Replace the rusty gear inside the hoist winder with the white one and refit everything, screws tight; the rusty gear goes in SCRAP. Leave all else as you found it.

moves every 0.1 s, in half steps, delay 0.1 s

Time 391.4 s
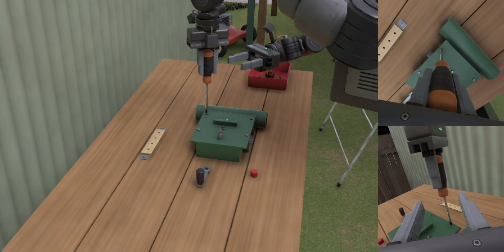C530 R536634579416500446446500584054e640597639 L514635565501600495596501528029e516539511

L500504500499546499500
L500504500500526500500
L501504499500496500500
L500498500501484499500
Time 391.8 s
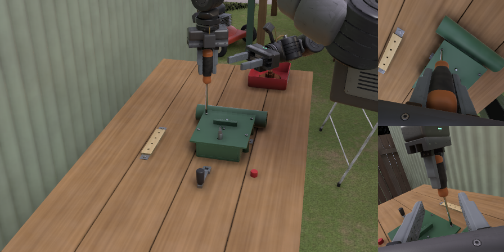C530 R535634579416500446446500584054e640597639 L514635565500600495599501511029e516539511

L500490500500486497500
L500476500500488497500
L500466500500484500500
L501464499500472500500
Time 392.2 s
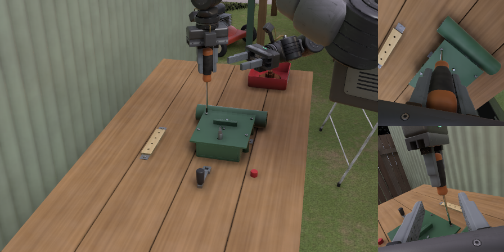C530 R535634579416500446446500584054e640597639 L514633565501600495598500521029e515538510

L501468499499460501500
L499472501499456501500
L499476501500460500500
L500486500500476500500
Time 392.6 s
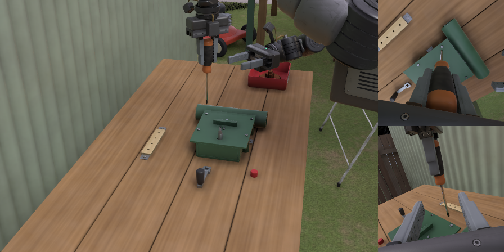C530 R535634579416500446446500584054e640597639 L514627565502600495589501545029e515536509

L500496500500492500500
hold
hold
R481494488
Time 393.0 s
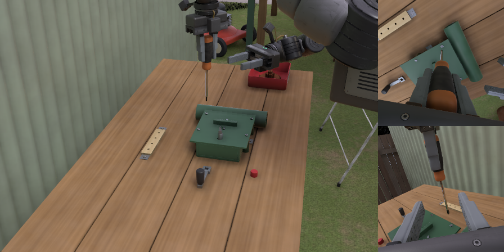C530 R535634579416500446446500584054e640597639 L514625565503600495584500554029e515535509

R460486472
R439482460
R431482456
R433484457
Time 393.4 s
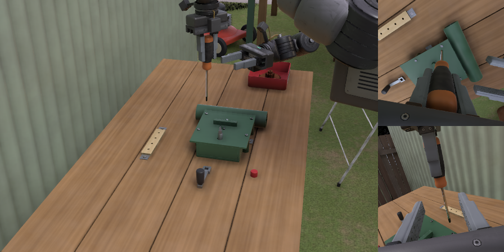C530 R528632574416500446446500584054e633598638 L514625565503600495584500554029e515536509

R441488463
R453494468 L501498499
R463496475e456502485
R476498482
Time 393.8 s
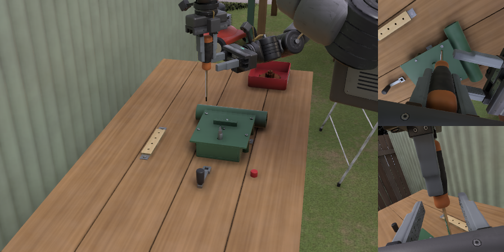C530 R515629566416500446446500584054e621600634 L514625565503600495584500554029e515535509

R487500490
hold
hold
R501498501500500500460
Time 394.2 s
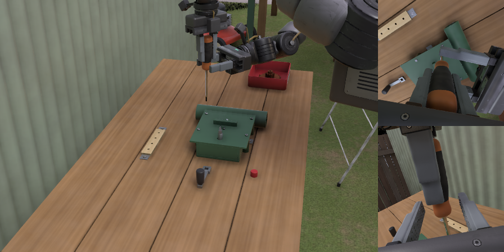C530 R512629564416500446446500584054e617600633 L514625565503600495584500554029e515535508

R500498500500500500460
R500500500500500500460
hold
R501500499500500500460
